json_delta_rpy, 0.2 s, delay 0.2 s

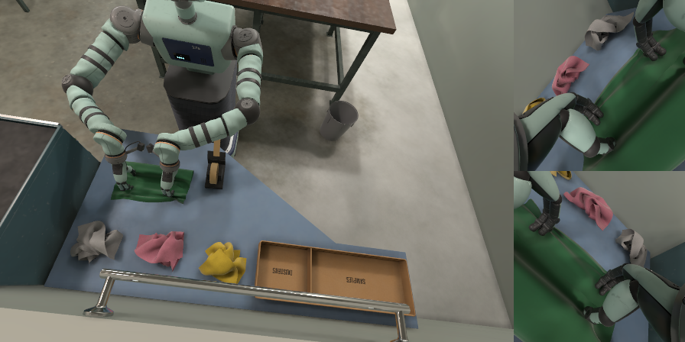R 657 -122 17, -18 5 -98, 98 0 -18, 33, tips 13 18 104, 17 66 105, 3 62 105. L 655 27 16, -18 0 -98, -98 0 18, 35, tips 13 -16 103, 17 -66 104, 4 -60 105. Base. Camera 961 297 875, -44 5 -90, -12 99 11

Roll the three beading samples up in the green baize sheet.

{"right": {"grip": 0.37, "thumb": {"thumb_x": -1.1, "thumb_y": -13.7, "thumb_z": 3.2}, "index": {"index_x": 0.0, "index_y": 4.8, "index_z": 1.8}, "middle": {"middle_x": -0.1, "middle_y": 3.3, "middle_z": 1.4}}, "left": {"grip": 0.17, "thumb": {"thumb_x": 0.6, "thumb_y": -9.2, "thumb_z": -2.0}, "index": {"index_x": 0.0, "index_y": 6.3, "index_z": -0.7}, "middle": {"middle_x": 0.0, "middle_y": 2.7, "middle_z": -1.0}}}
